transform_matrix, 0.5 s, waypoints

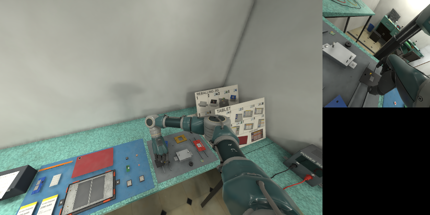R 435 -166 45, -12 1 -99, -99 0 12, 43, tips 15 7 125, 15 86 125, 6 44 75, -10 41 66, -21 39 59. Base. Camera 135 -36 651, 75 -29 -60, -37 -93 0
matrix: -0.004 -0.993 -0.120 0.435 -1.000 0.003 0.009 -0.166 -0.008 0.120 -0.993 0.045; gripper: 0.043; thumb: 0.015 0.007 0.125; index: 0.015 0.086 0.125; middle: 0.006 0.044 0.075; ring: -0.010 0.041 0.066; little: -0.021 0.039 0.059
base: 0.000 0.000 0.000

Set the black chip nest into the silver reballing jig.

matrix: -0.013 -0.994 -0.113 0.435 -1.000 0.013 0.007 -0.167 -0.006 0.113 -0.994 0.017; gripper: 0.044; index: 0.015 0.087 0.125; ring: -0.010 0.041 0.067; little: -0.021 0.039 0.060
